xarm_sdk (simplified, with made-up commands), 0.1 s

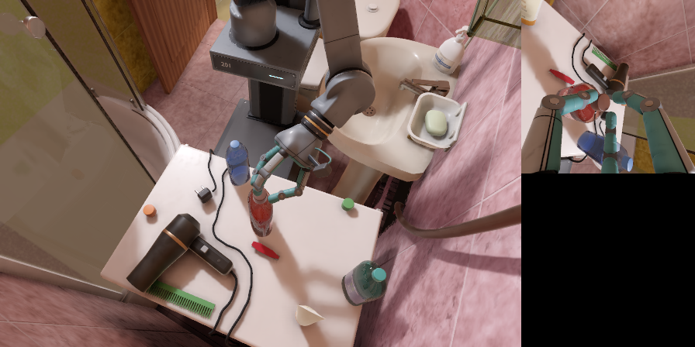R 630 234 185, 71 -41 -57, -19 -89 41, 30, tips 0 -26 145, 14 8 146, -22 18 146. Camera 876 327 741, -44 -17 -88, -34 94 -2
arm.set_servo_cartesian([629.7, 233.7, 185.5, 144.3, -45.5, 15.2])
arm.set_gripper_position(182)
arm.move_thumb(0.0, -25.6, 145.0)
arm.move_index(14.0, 7.6, 146.0)
arm.move_middle(-21.5, 18.1, 146.1)

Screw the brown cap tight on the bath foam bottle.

arm.set_servo_cartesian([603.2, 234.6, 240.9, 145.3, -45.5, 15.5])
arm.set_gripper_position(314)
arm.move_thumb(0.0, -33.6, 146.0)
arm.move_index(29.1, 16.3, 145.8)
arm.move_middle(-28.5, 17.1, 146.1)
